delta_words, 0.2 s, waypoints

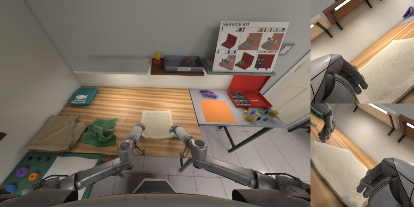R 132 710 333, -18 93 33, -43 -38 82, 32, tips 15 27 134, 25 76 135, 6 74 135, -11 74 131. L -97 708 350, 9 91 40, -20 41 -89, 33, tips 14 -26 134, 24 -75 135, 6 -75 136, -11 -74 132. Base. Head 0 48. Camera 737, 0 75 67, 100 0 0

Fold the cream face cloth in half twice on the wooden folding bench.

R up 1 near 1 close 2t500501500i500499500m500500500r500500500 L left 1 near 1 close 3t500498500i500501500m500501500r500500500 B500500500
